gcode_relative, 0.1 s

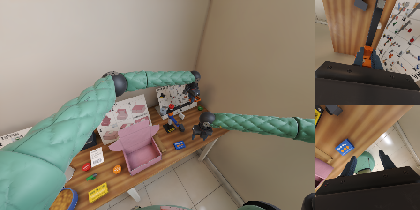R 544 -324 142, 0 0 -100, -13 -99 0, 66. L 815 -325 265, 6 -15 -99, 92 40 0, 21. Base. Camera 148 -14 864, 72 -5 -69, -7 -100 0

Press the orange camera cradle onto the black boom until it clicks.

T2 G91 G1 X0.1 Y-0.3 Z-2.1 A0.0 B0.0 C0.0 S0.0
